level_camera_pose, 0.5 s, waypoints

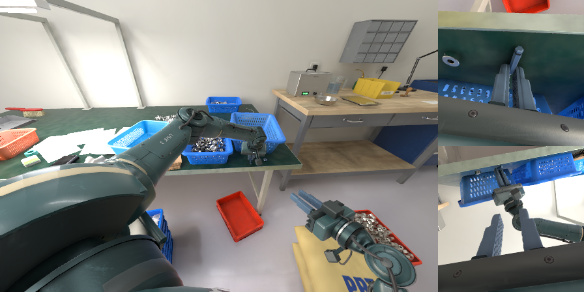R 251 386 297, -37 20 91, -93 1 -38, 24. L 169 479 612, 6 89 45, -99 -1 15, 7. Camera 495, 0 55 83, 100 0 0
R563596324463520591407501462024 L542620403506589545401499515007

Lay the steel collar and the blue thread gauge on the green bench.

R563596324463520591408501462024 L542620403506589545401499515026
